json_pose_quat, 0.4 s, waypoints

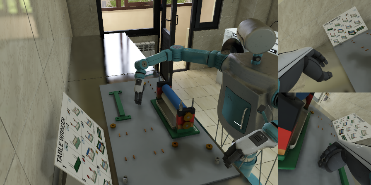R 599 -279 42, 0 0 -100, 50 87 0, 9, tips 16 34 124, 21 59 125, 4 59 126. L 451 369 183, 18 -21 -96, -97 -21 -13, 29, tips 15 -25 125, 21 -69 125, 4 -69 125. Base. Camera 851 747 713, -20 -84 -50, -97 25 -2
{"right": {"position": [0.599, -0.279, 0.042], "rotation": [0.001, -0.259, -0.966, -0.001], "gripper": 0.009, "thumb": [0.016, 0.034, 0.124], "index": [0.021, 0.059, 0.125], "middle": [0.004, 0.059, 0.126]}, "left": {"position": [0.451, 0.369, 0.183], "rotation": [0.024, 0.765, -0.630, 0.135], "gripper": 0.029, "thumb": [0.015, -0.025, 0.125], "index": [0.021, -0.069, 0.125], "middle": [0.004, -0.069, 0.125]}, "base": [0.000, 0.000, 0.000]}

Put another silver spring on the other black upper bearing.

{"right": {"position": [0.575, -0.279, 0.111], "rotation": [0.000, -0.322, -0.947, -0.001], "gripper": 0.000, "thumb": [0.016, 0.042, 0.122], "index": [0.021, 0.053, 0.123], "middle": [0.004, 0.055, 0.124]}, "left": {"position": [0.451, 0.370, 0.184]}}
